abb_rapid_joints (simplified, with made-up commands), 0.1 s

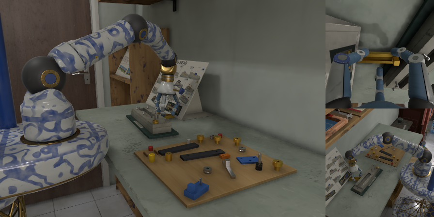R joints -13 61 29 62 -25 67 -129, 570 283 37, -9 0 -100, -98 17 9, 59, tips 0 -37 147, 32 19 147, -32 19 147. Torso joints 587. Base. Camera 39 -784 351, 42 87 -24, 90 -44 -1
MoveAbsJ [-13.5,60.7,29.4,62.5,-24.8,67.1,-129.1], v10, fine, tool0;
g_MoveTo 58.7;
Set_thumb [0.0,-37.0,147.1];
Set_index [32.4,19.1,147.2];
Set_middle [-32.4,18.6,146.9];
Set_torso [587.3];
Set_base [0.0,0.0,0.0];

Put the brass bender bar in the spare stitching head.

MoveAbsJ [-13.6,61.8,29.1,62.4,-25.1,66.0,-128.9], v80, fine, tool0;
g_MoveTo 58.5;
Set_index [32.4,19.0,147.2];
Set_middle [-32.1,18.6,146.9];
